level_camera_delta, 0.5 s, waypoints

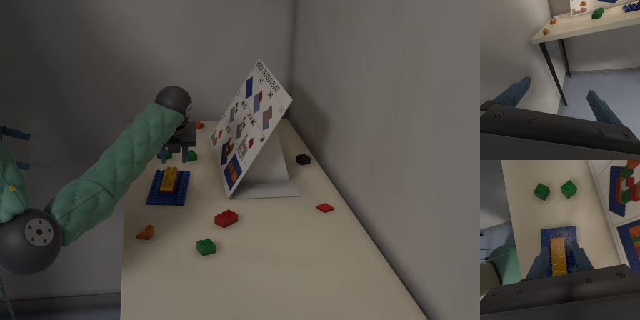R -155 617 1424, -6 87 49, 99 0 12, 43. L -623 699 1631, 84 37 40, 22 44 -87, 110. Base. Camera 1471, 1 40 92, 100 -3 0

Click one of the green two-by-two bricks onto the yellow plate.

R547504640498450500507 L500501501500500500500 B500500500
